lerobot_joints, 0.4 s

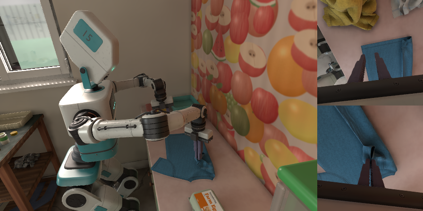R joints 104 30 -115 81 -76 75 8, 542 -191 52, 2 -3 -100, 63 -78 3, 4. L joints 85 30 -77 111 82 -98 -20, 434 87 107, 14 -2 -99, 98 -15 14, 28. Torso joints 220. Base. Camera 279 -899 701, 10 90 -43, 99 -15 -8
{"right_j1.pos": 104.1, "right_j2.pos": 30.0, "right_j3.pos": -114.9, "right_j4.pos": 80.8, "right_j5.pos": -76.5, "right_j6.pos": 75.2, "right_j7.pos": 7.6, "right_grip.pos": 3, "left_j1.pos": 85.3, "left_j2.pos": 30.1, "left_j3.pos": -77.5, "left_j4.pos": 110.6, "left_j5.pos": 82.0, "left_j6.pos": -98.1, "left_j7.pos": -19.9, "left_grip.pos": 22, "t1.pos": 219.7, "forward.pos": 0.0, "left.pos": 0.0, "turn_left.pos": 0.0}

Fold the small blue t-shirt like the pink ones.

{"right_j1.pos": 108.7, "right_j2.pos": 24.6, "right_j3.pos": -114.4, "right_j4.pos": 74.0, "right_j5.pos": -75.6, "right_j6.pos": 79.7, "right_j7.pos": -0.1, "right_grip.pos": 4, "left_j1.pos": 85.4, "left_j2.pos": 30.1, "left_j3.pos": -77.4, "left_j4.pos": 110.7, "left_j5.pos": 82.1, "left_j6.pos": -98.1, "left_j7.pos": -19.9, "left_grip.pos": 22, "t1.pos": 219.1, "forward.pos": 0.0, "left.pos": 0.0, "turn_left.pos": 0.0}
